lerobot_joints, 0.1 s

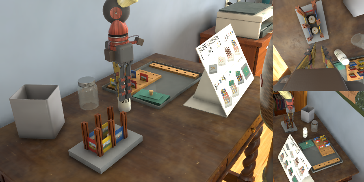R joints -18 41 31 70 0 39 -37, 664 210 175, -1 0 -100, 82 -58 -1, 20. Torso joints 399. Base. Camera 350 1041 629, 27 -85 -45, -96 -28 -3
{"j1.pos": -18.1, "j2.pos": 40.6, "j3.pos": 30.5, "j4.pos": 70.1, "j5.pos": 0.4, "j6.pos": 38.7, "j7.pos": -37.0, "grip.pos": 15, "t1.pos": 399.2, "forward.pos": 0.0, "left.pos": 0.0, "turn_left.pos": 0.0}

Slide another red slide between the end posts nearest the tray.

{"j1.pos": -13.5, "j2.pos": 39.5, "j3.pos": 31.2, "j4.pos": 71.5, "j5.pos": 0.4, "j6.pos": 37.9, "j7.pos": -32.1, "grip.pos": 15, "t1.pos": 399.2, "forward.pos": -0.1, "left.pos": 0.1, "turn_left.pos": 0.0}
